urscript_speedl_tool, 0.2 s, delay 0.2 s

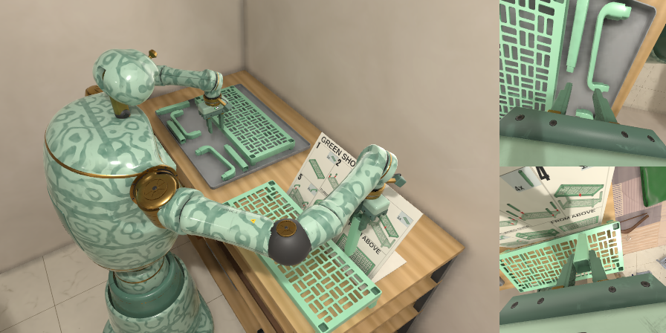R 284 796 639, -1 100 0, 50 1 -87, 24. L -143 915 1216, 2 100 -2, -84 1 -54, 40. Base. Camera 1825, -1 68 73, 100 1 0

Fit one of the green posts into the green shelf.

speedl(in_tool([0.000, 0.204, 0.015, 0.02, 0.01, -0.09]), a=5) # right
rq_move(222) # right
speedl(in_tool([-0.002, 0.000, 0.002, 0.00, -0.02, -0.01]), a=5) # left
rq_move(163) # left
set_base([0.000, 0.000, 0.00])
